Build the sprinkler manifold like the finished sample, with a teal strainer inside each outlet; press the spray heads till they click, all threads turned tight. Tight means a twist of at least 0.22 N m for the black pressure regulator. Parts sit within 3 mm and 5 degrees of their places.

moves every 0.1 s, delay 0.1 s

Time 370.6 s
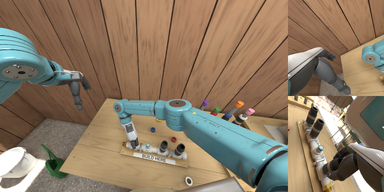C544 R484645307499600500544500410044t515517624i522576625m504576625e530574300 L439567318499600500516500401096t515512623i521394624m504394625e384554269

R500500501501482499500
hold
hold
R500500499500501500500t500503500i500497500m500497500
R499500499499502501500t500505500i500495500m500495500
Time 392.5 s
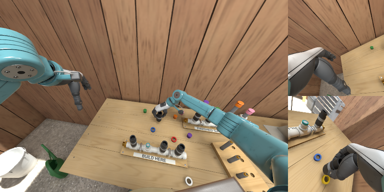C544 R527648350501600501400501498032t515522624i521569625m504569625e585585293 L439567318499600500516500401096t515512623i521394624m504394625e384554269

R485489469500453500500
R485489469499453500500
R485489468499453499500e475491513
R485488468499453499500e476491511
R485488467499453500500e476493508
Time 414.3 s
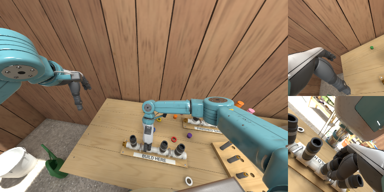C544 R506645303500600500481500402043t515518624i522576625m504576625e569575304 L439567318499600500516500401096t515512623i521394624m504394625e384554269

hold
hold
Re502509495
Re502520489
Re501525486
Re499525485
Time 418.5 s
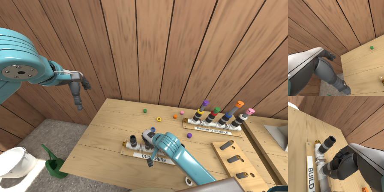C544 R505645303500600501445499583035t515521624i521571626m504570625e573617238 L439567318499600500516500401096t515512623i521394624m504394625e384554269

R500500500500464500500t500497500i500502500m500503500
R501500500499455500500t500497500i500505500m500505500e529482546
R501500500499448500500i500504500m500504500
R501500500500446500500
R501499501500446500500m501500500e498481548
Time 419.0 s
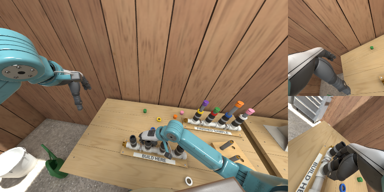C544 R505646302500600500404500527043t515518624i521576626m503576625e586609258 L439567318499600500516500401096t515512623i521394624m504394625e384554269

R501499501499445500500
R500499501499445501500
R500499501499445500500
R500499501500445500500
R500499501500446500500
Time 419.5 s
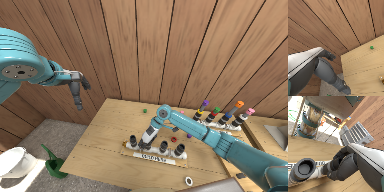C544 R506645302500600500425500433044t515517624i521577626m504576626e579600281 L439567318499600500516500401096t515512623i521394624m504394625e384554269

R500500501500446500500
R499500501500445500500e465471532
R499499501501445500500e468460535
R500499502501446500500e467456530
R500500500500448500500e467463521
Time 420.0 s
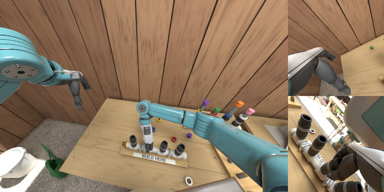C544 R505645303499600501517501401044t515517624i521577626m504576626e560586299 L439567318499600500516500401096t515512623i521394624m504394625e384553269

R501501500500457499500
R501501500500469499500e482487505
R500500500500483500500
R500500500500494500500
hold
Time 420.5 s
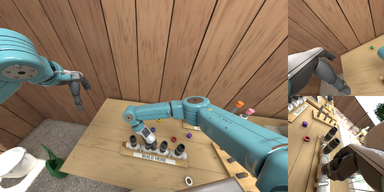C544 R505645303500600500575500434044t515517624i521577626m504576626e549575305 L439567318499600500516500401096t515512623i521394624m504394625e384554269

hold
R500500500500502500500t500503500i500496500m500497500
R500500500500503500500t500505500i500494500m500495500
R500500500500503500500t500505500i500494500m500495500
R500500500500504500500t500505500i500493500m500495500
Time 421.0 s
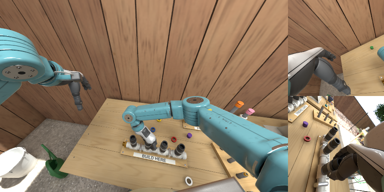C544 R506645303500600500575500433039t515519624i521573626m504574626e549575305 L439567318499600500516500401096t515512623i521394624m504394625e384554269

R500500500500511500500t500499500i500498500m500495500
R500500500500522500500t501502499i500497499m500499499
R500501500500537501500t501507499i500494499m500498499
R500501499500549501500t502513498i499492498m500497499e532507498
R500500499500555500500i499491498m500496499
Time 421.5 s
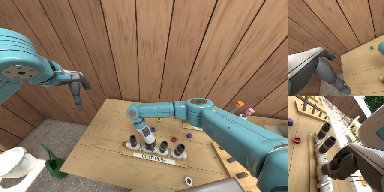C544 R506645303500600500549500413034t515521624i522570626m504571625e554577304 L439567318499600500516500401096t515512623i521394624m504394625e384554269

R500500499499556500500t501512498
R500500499499556501500i499491498e549508489
R500500499500556500500
R499500499500557500500
R499500500500557500500
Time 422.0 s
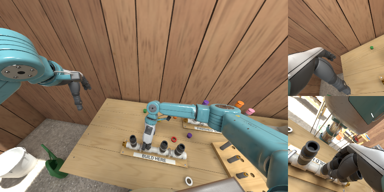C544 R506645303500600500450500413032t514522624i521569626m504570625e577580299 L439567318499600500516500401096t515512623i521394624m504394625e384554269

R499500500500555501500
R499500499499553501500
R499500499499551501500e524515471
R499501500500550500500
R499501499500551500500t503512498
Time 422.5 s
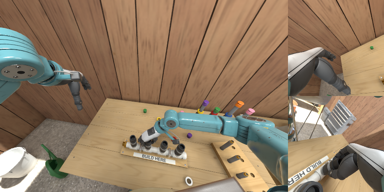C544 R505645302500600500400500495032t514522624i521569626m504570625e597584286 L439567318499600500516500401096t515512623i521394624m504394625e384554269

R499500500500554500500
R499500501500556500500
R499500501500555500500
R499500500500546500500
R499500500501534499500
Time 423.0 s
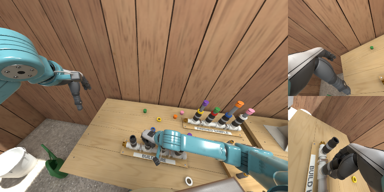C544 R505645303499600499439500579032t514523624i521569626m504570625e592602268 L439567318499600500516500401096t515512623i521394624m504394625e384554269

R499500500500519499500
R500500500500507499500
hold
hold
R499500499500498500500t502509498i500493498m500497499
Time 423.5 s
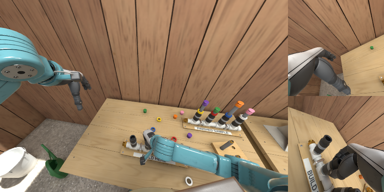C544 R505645303499600500468500595032t515523624i521569626m504570625e584608263 L439567318499600500516500401096t515512623i521394624m504394625e384554269

R499500499500496500500t501503500i500498500m500499500
R500500499500490500500t500499500i500501500m500501500
R500500499500483500500t500499500i500501500m500502500
R500500499500473500500t500498500i500502500m500502500
R500500499500464500500t500498500i500502500m500502500
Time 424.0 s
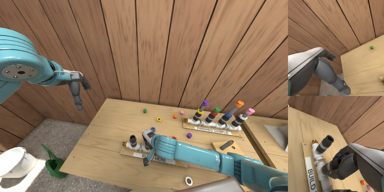C544 R505645303499600500454500589035t515521625i521571626m504572626e588606265 L439567318499600500516500401096t515512623i521394624m504394625e384554269

R501500500500455500500t500495500i500506500m500505500
R502500500500450500500t500497500i500505500m500504500
R502500501500451500500
R501500501499453500500i500500499
R501499501499454500500
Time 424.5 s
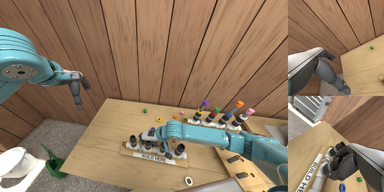C544 R505645302500600501404500529044t515517625i521577626m504577626e598590279 L439567318499600500516500401096t515512623i521394624m504394625e384554269

R501499501500454500500
R501499501500452500500
R501499501499449500500
R500499501499448500500
R500500500500447500500
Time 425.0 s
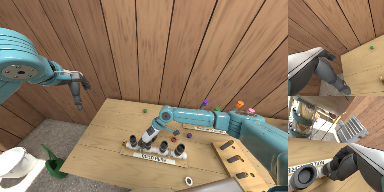C544 R506645303500600501417501445044t515517625i521576625m504577626e588582294 L439567318499600500516500401096t515512623i521394624m504394625e384554269

R500500500500447500500
R500500501500448500500
R500500501500448500500
R500500501501447499500e456489510
R500500501501447499500
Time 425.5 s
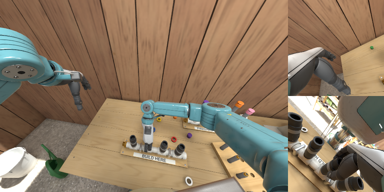C544 R506645303499600499498499400044t515517625i521576625m504577626e565580302 L439567318499600500516500401096t515512623i521394624m504394625e384554269

R500500501501449499500
R499500501500458500500
R499500501500469500500
R500500501500483500500
R500500500500494500500
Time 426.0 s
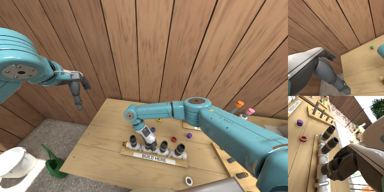C544 R506645303500600500572500430044t515517625i521576625m504577626e550575305 L439567318499600500516500401096t515512623i521394624m504394625e384554269

hold
hold
R500500499501501500500t500506500i500496501m500494500
R500500499501502500500
R500500499500503500500i500495500m500494500
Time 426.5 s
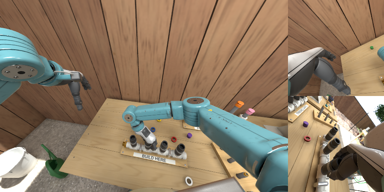C544 R506645303500600500575500434039t515520625i521574626m504574626e549575305 L439567318499600500516500401096t515512623i521394624m504394625e384554269

R500500500500504500500t500500499i500493500m500494500
R500501500500511500500i500493500m500494500
R500501500500521500500t500504499i500498499m500499499e510501500
R500500500500535500500t501510499i500497499m500499499
R500500500500546500500t502515498i499494498m500498498
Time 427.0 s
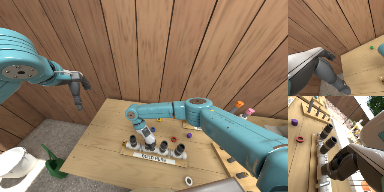C544 R506645303500600501557501418034t514521624i522570626m504569626e551576305 L439567318499600500516500401096t515512623i521394624m504394625e384554269

R500500499500551501500t502515497i499492498m500495498
R501500499500551501500i499491498e542507494
R501500499500552500500
R500500498499550500500
R500500499499542501500
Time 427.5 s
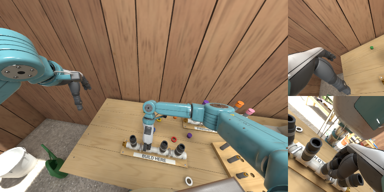C544 R506645303500600501468501405032t514523624i521570625m504569625e570580301 L439567318499600500516500401096t515512623i521394624m504394625e384554269

R500500499500531501500
R500500499500517500500
R500500499500506500500
hold
hold
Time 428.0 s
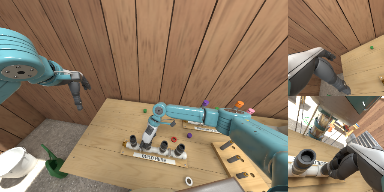C544 R506645303500600500434500425032t514523624i521570625m504569625e582582296 L439567318499600500516500401096t515512623i521394624m504394625e384554269

hold
hold
R500500499500512500500t505527492i499483495m501490497e510498497
R500500499500525500500t507544481i499471489m501484494
R500500499500531500500t509553471i499464483m501480492
R500500499500532500500
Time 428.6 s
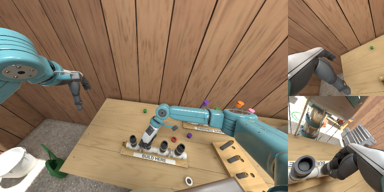C544 R505645303500600501419501442030t514524624i522568625m504568625e586582295 L439567318499600500516500401096t515512623i521394624m504394625e384554269

R500500499500532501500t509553470i498464483m501479492
R499500499500531501500
R499500499500531500500m502479491
R499500499500531500500
R499500499500532501500
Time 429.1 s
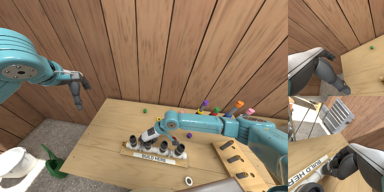C544 R505645302501600501400501495029t515524624i521569625m504568626e596583287 L439567318499600500516500401096t515512623i521394624m504394625e384554269

R499500499500530501500t509552471i499465483m501480491
R499499499500519501500
Rt509551472i499465484
hold
hold
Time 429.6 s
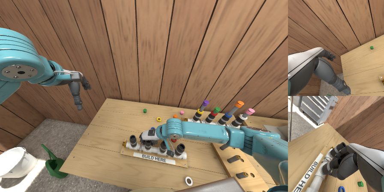C544 R505645302500600501404500529029t514524624i521569625m504569626e598589280 L439567318499600500516500401096t515512623i521394624m504394625e384554269

R499500499500510500500
R499500499500520500500
R499499499500524500500
R499499500500523501500
R500499501500515501500
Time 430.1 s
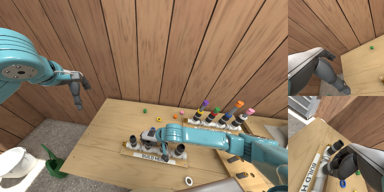C544 R505645302500600500415500553029t510524624i521568625m504570626e597593276 L439567318499600500516500401096t515512623i521394624m504394625e384554269

R500499501
Rt516550474i499467485
hold
R500499501501503499500
R500499501500513500500t517549474
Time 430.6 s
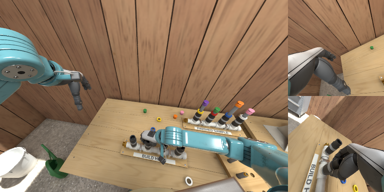C544 R505645302500600500420500560029t509524624i521568625m505570626e596596274 L439567318499600500516500401096t515512623i521394624m504394625e384554269

R500499501500521500500
R500499501500517500500
hold
Rt519549474i498468486
Rt520549474i498469486
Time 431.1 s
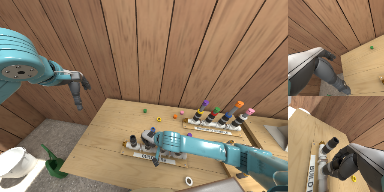C544 R505645302500600500433500574029t508525624i522567625m505570626e593600270 L439567318499600500516500401096t515512623i521394624m504394625e384554269

R501499501501504500500m499479491
R500499500501513500500t520548475
R500499501500522500500e485514490
R500499501500518500500
Rt523548475
hold
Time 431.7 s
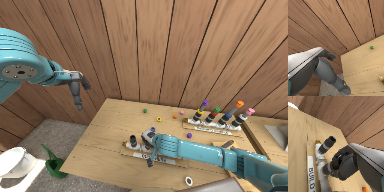C544 R505645302499600500449499586028t506525623i524567625m503570626e590604267 L439567318499600500516500401096t515512623i521394624m504394625e384554269

hold
R501499501500504499500t514526493i497484495m501490497
R500499501500505499500t499500500i500499500m500499500
R500499500500505500500t500499500i500501500m500501500
R501499500500504500500t501499500i499502500m500502500
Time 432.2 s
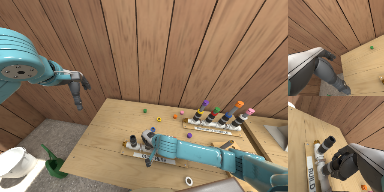C544 R505645303500600501452499588031t504523624i525567625m503570626e589605267 L439567318499600500516500401096t515512623i521394624m504394625e384554269

R501494499500503500500t502499500i499502500m500502500
R500486499t501498500i500502500m500503500
R499474499t504492500i499508500m500507500
R500465501t506489500i498514499m501512499
R503467507500501499500t507491501i497511500
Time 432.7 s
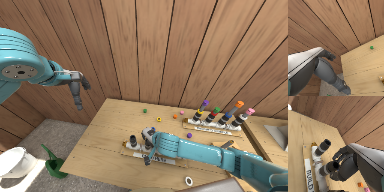C544 R505637303499600501455499589043t508517624i524575626m503577626e587605268 L439567318499600500516500401096t515512623i521394624m504394625e384554269

R507477516500503499500i498505500m501504500
R512494528499506500500t503499500i499500500e506490511
R517510539500508500500t502500500
R519521544500510500500m500499500
R519525544500511500500t501500500
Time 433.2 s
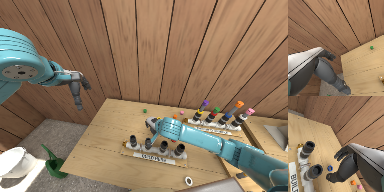C544 R511632316500600500463500593057t514511624i522582625m504583626e588601274 L439567318499600500516500401096t515512623i521394624m504394625e384554269

R519527544500511500500
R519528544501512500500
R519528543501512500500
R519527543501512500500
R518527544501511500500e488499510
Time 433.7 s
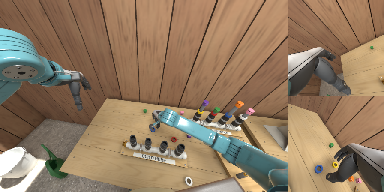C544 R521647339500600500484500599056t515511624i522582625m504583626e587601275 L439567318499600500516500401096t515512623i521394624m504394625e384554269

R518528543501510500500e486498512
R517528539501509500500
R514527533501507501500
R508523521501504500500
R503517510501502500500
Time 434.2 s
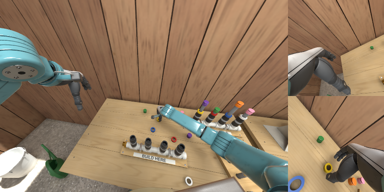C544 R530662360500600500501500600056t515511624i522582625m504583626e580600281 L439567318499600500516500401096t515512623i521394624m504394625e384554269

R501509503
R500503500
R499501499500500500500
hold
R500500500
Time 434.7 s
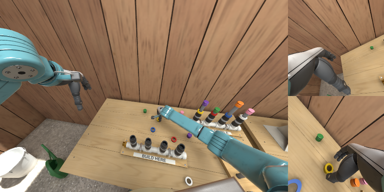C544 R531665361500600501502499600056t515511624i522582625m504583626e577601281 L439567318499600500516500401096t515512623i521394624m504394625e384554269

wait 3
R500504500t500503500i500497500m500497500
R500509500t500505500i500495500m500495500
R501515500t500505500i500495500m500494499
R502518500499500499500t500505500i500495500m500494499
R501515500t500504500i500495500m500495500
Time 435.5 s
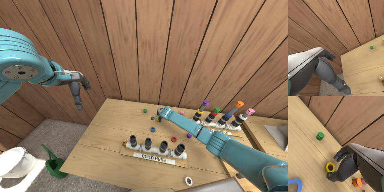C544 R531668361500600501502499600048t515515624i521578625m504578625e575601281 L439567318499600500516500401096t515512623i521394624m504394625e384554269

R500509500500500500500t500504500i500495500m500496500
R500504500t500504500i500495500m500496500
R500502500t500504500i500495500m500495500
Rt500504500i500495500m500495500
Rt500504500i500495500m500495500
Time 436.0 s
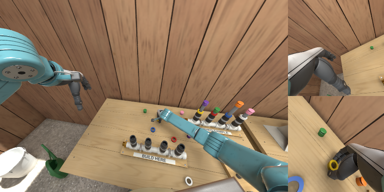C544 R531673361500600500502500600034t515521624i521570625m504571625e573602281 L439567318499600500516500401096t515512623i521394624m504394625e384554269

Rt500499500i499500500m500495500
Ri500501500m500495500
Rt500504500i500497500m500500499
Rt500510499i500494499
hold
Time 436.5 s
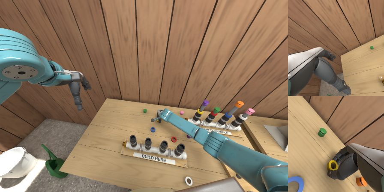C544 R531673361500600500502500600031t515521625i521568626m504565625e573602281 L439567318499600500516500401096t515512623i521394624m504394625e384554269

Rm500499500
R500499500t501508498i499494498m500498500
R499494499
R497486497
R491478489500499500500
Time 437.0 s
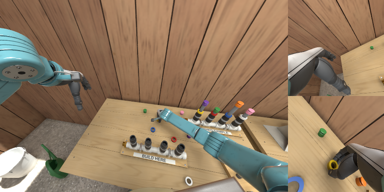C544 R531672361500600500502500600028t515524624i521568625m504566625e573602281 L439567318499600500516500401096t515512623i521394624m504394625e384554269

R483471480500498500500
R476469472500498500500e510501494
R472469468500497500500t502509498i500492498m500498499
R471470466500497500500t502510498m500497499
R469470466499497500500t502511498i500491498
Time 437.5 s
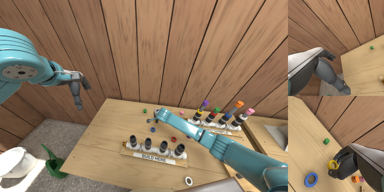C544 R521658350500600501498499600028t515524624i521568625m504566625e578603278 L439567318499600500516500401096t515512623i521394624m504394625e384554269

R469471465499496500500t501511498
R470471465500496500500
R470471465500496500500
R469470466499496500500
R469470466499496500500e477502505
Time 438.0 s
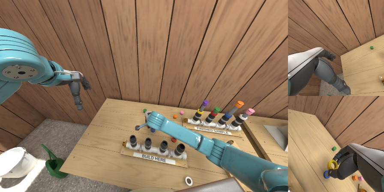C544 R505642331500600501492499600028t515524624i521568625m504566625e573606276 L439567318499600500516500401096t515512623i521394624m504394625e384554269

R469471466500497500500e475501505
R470473466500497500500
R470476467500497500500
R474489471
R480502478499499499500
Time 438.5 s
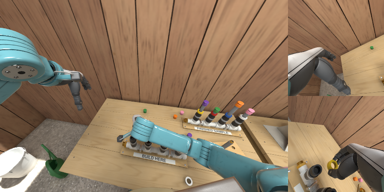C544 R488627313499600501486499599028t515524624i521568625m504566625e559607277 L439567318499600500516500401096t515512623i521394624m504394625e384554269

R489511487499499499500
R496513495
R500509499
hold
R500501500
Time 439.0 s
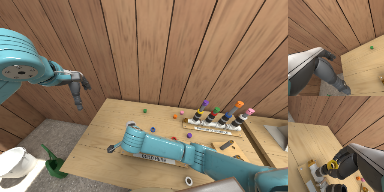C544 R483630307500600500485500599028t515524624i521568625m504566625e554608274 L439567318499600500516500401096t515512623i521394624m504394625e384554269

hold
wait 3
R501502501
R501504502500500501500
R501506502
R502506501
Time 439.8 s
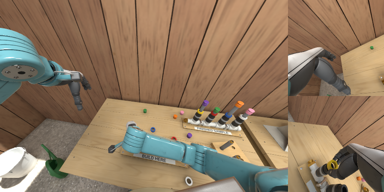C544 R483631307500600500484500599028t515524624i521568625m504566625e555609274 L439567318499600500516500401096t515512623i521394624m504394625e384554269

R501506501
R500505500
R500503500
hold
hold
